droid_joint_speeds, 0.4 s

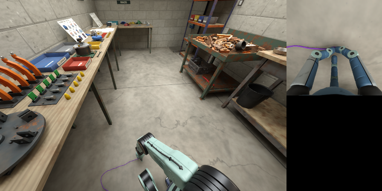R joints -4 109 48 2 7 132, 371 37 36, 2 2 -100, -65 -76 -3, 9, tips 0 -5 147, 7 5 148, -21 12 146. Torso joints 19. Base. Camera 93 167 1268, 62 -38 -69, -52 -85 0

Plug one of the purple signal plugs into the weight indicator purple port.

[0.00, 0.00, 0.00, 0.00, 0.00, 0.00, 0.74, 0.000, -0.056, 0.000, 0.051, 0.030, 0.001, -0.012, 0.005, 0.000, 0.000, 0.000, 0.000, 0.000]
